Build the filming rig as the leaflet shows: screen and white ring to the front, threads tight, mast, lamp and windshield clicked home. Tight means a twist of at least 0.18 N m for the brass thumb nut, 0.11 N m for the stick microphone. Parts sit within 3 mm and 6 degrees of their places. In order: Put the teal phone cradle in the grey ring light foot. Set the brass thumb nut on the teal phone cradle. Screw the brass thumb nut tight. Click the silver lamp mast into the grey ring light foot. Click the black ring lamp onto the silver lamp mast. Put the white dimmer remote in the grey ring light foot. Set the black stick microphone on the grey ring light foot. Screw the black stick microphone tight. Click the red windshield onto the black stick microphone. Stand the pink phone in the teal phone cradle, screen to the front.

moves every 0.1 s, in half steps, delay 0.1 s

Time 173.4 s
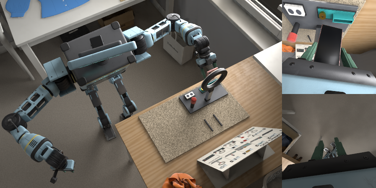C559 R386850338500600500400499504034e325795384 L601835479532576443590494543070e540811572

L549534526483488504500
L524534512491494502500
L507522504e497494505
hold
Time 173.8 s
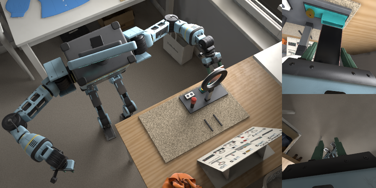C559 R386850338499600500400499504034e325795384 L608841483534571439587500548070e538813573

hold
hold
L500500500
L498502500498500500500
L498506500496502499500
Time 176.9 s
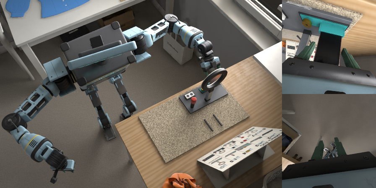C559 R386849337499600500400499504034e325795384 L607851483534570437588500548081e537814574

hold
hold
hold
hold
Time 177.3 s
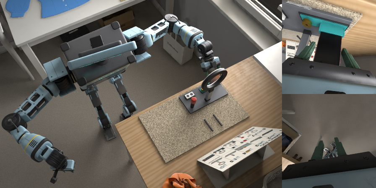C559 R386849337499600500400499504034e325795384 L607851483534570437588500548081e537814574

hold
L492484515
L487462530500500500529
L492436535e482500514
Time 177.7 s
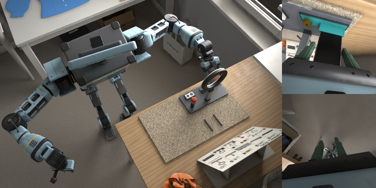C559 R386850337499600500400499504034e325795384 L606849485534570437588500548084e534814576

L507414530501500502500e500494502
L528404521505500503500e526476486
L542402512511498507500e551460467
L547410509520496513500e568450448
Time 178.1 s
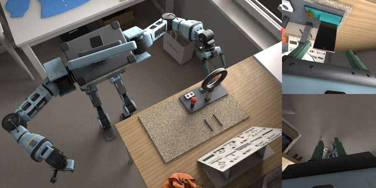C559 R386850338499600500400499504034e325795384 L610830491533573439588500548110e539810574

L547416509528496519500e576442432
L551418512528496519500e577438420
L556416515525496516500e566444413
L564416524513498507500
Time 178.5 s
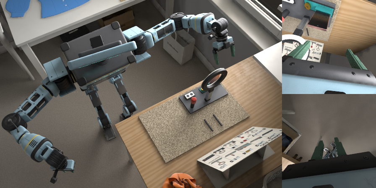C559 R386849337499600500400499504034e325794384 L620811494523586455586503550110e555797557

L571428531499500498500
L563476548486500490500
L550524559478502482500
L531552559472502479500
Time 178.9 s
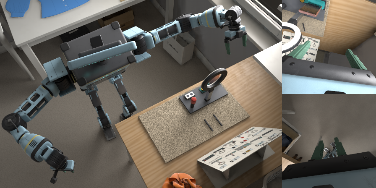C559 R386850337499600500400499504034e325794384 L634801502525583451587503550110e557795554

L515558547474502481500
L506550534482502488500
L503538523491500494500e478530523
L501522513497500497500e492520508
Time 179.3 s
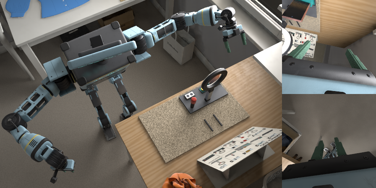C559 R386849338499600500400499504034e325795384 L637812512533571438588501548110e549802564

Le497504503
hold
hold
L507492481503502505475
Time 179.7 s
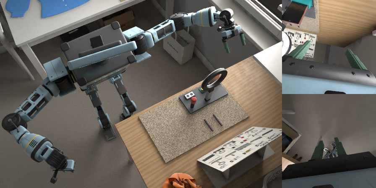C559 R386849337499600500400499504034e325795384 L637814513534570437588500548110e549803565

L515484456504504509500
L515478430508508516500
L505480419511512523500
L471498423512514526500
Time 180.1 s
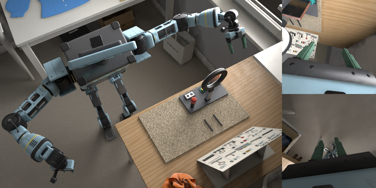C559 R386849338499600500400499504034e325795384 L639810502524576439590507544085e558794551

L436524439513512522500
L417544470511506513500
L411558495507502504500e459538566
L414566506505496495500e446546580
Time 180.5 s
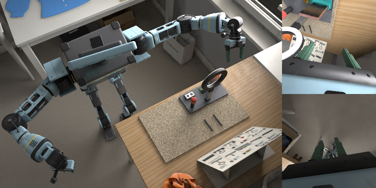C559 R386850337499600500400499504034e325795384 L625816491509583445591515539085e555797557

L418570507503492486500e435550581
L425572505500490482500
L434574503497488479500
L450570496496490483500
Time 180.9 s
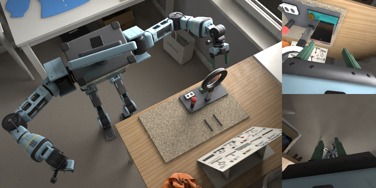C559 R386850338499600500400499504034e325795384 L608832492522583448589504545085e540806573

L475558486e477514517
L494538484e498510500
L500516492
hold
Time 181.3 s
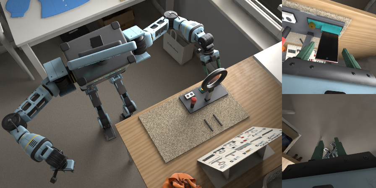C559 R386849337499600500400499504034e325794384 L604843490528581448588500548085e537808575

hold
hold
L507516489
L513532479
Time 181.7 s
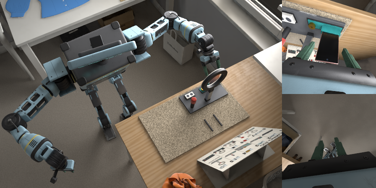C559 R386850337499600500400499504034e325794384 L604843490528581448588500548085e538808575

L514536475
L511532478
L507520489
hold
